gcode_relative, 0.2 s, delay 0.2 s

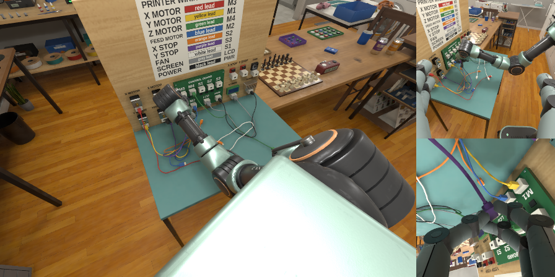R 602 -399 179, 28 -54 -79, 96 17 23, 0, tips 0 -4 142, 12 17 149, -12 1 141. L 430 129 554, 0 -96 -29, -100 0 0, 126, tips 0 75 145, 12 -74 147, -12 -74 147. Base. Camera 108 -50 746, 45 -43 -78, -68 -73 0

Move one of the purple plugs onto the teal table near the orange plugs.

T1 G91 G1 X-16.0 Y-28.7 Z-43.4 A-1.0 B-0.1 C-3.0 S0.0
